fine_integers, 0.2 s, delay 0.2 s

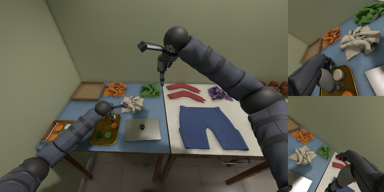R 606 -76 322, 0 0 -100, 100 0 0, 96, tips 15 -12 123, 21 106 124, 4 106 125, -13 107 122, -28 104 102. L 590 205 28, 0 0 -100, -97 -26 0, 33, tips 15 -13 125, 15 -80 125, 6 -44 74, -10 -40 66, -21 -39 59. Base. Head 0 43. Camera 133 1 635, 73 1 -68, 1 -100 0
60593,-7609,32243,-22216,-22207,15,9600,1492,-1201,12307,2112,10563,12425,394,10632,12533,-1256,10667,12163,-2816,10435,10223,59049,20454,2760,24906,-19096,17,3332,1523,-1345,12458,1524,-7996,12522,610,-4358,7419,-959,-4012,6625,-2127,-3880,5945,0,0,0,86,7537

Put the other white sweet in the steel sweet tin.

60589,-7606,32255,-22217,-22207,13,9600,1492,-1200,12307,2112,10562,12425,393,10631,12533,-1256,10665,12164,-2816,10434,10224,59065,20457,2242,24939,-19088,12,3267,1529,-1577,12459,1525,-7819,12521,611,-4368,7385,-961,-4016,6641,-2073,-3884,5877,0,0,0,85,7537
